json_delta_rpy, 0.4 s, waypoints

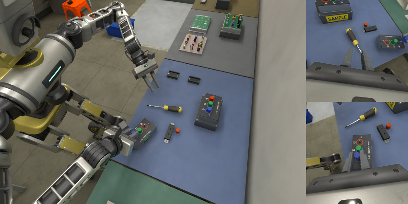R 391 -71 775, 20 71 -68, 96 -27 1, 17. L 431 162 796, 57 -47 -67, -64 -77 0, 25. Base. Camera 561 -324 1382, -17 56 -81, 97 23 -4

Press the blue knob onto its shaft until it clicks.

{"right": {"position": {"x": 0.0, "y": 0.0, "z": -10.0}, "rotation": {"roll": 0.0, "pitch": 0.3, "yaw": -0.5}, "grip": 0.08}, "left": {"position": {"x": -0.6, "y": 0.2, "z": 0.0}, "rotation": {"roll": 0.1, "pitch": 0.0, "yaw": -0.1}}, "base": {"forward": -0.3, "left": -0.3, "turn_left": 0.0}}
